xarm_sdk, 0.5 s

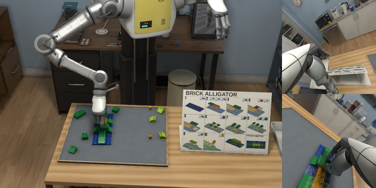R 453 -407 66, 0 -1 -100, 91 -42 0, 4, tips 17 39 133, 19 69 134, 7 48 68, -11 46 60. L 577 96 553, 0 0 -100, -100 0 0, 104, tips 9 10 133, 25 -112 135, 6 -113 135, -11 -113 131. Base. Camera 1781 -710 1222, -76 29 -58, 36 93 1
right.set_servo_cartesian([453.4, -406.6, 65.5, 179.8, 0.3, 65.5])
right.set_gripper_position(30)
right.move_thumb(16.7, 38.6, 132.8)
right.move_index(18.7, 68.6, 134.5)
right.move_middle(7.3, 48.3, 68.2)
right.move_ring(-10.6, 46.5, 60.4)
left.set_servo_cartesian([576.9, 96.2, 552.5, 179.9, 0.1, -89.9])
left.set_gripper_position(850)
left.move_thumb(8.8, 9.9, 133.1)
left.move_index(24.9, -112.5, 134.8)
left.move_middle(6.5, -112.6, 135.3)
left.move_ring(-11.4, -113.1, 131.3)
base.move(0.0, 0.0, 0.0)

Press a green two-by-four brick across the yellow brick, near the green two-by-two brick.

right.set_servo_cartesian([453.5, -405.3, 62.9, 180.1, 0.3, 65.5])
right.set_gripper_position(203)
right.move_thumb(14.0, 22.7, 134.6)
right.move_index(14.9, 81.4, 135.8)
right.move_middle(7.1, 46.1, 78.8)
right.move_ring(-10.6, 43.1, 71.9)
left.set_servo_cartesian([577.8, 96.3, 552.0, 179.8, 0.1, -89.9])
base.move(0.1, 0.1, 0.0)
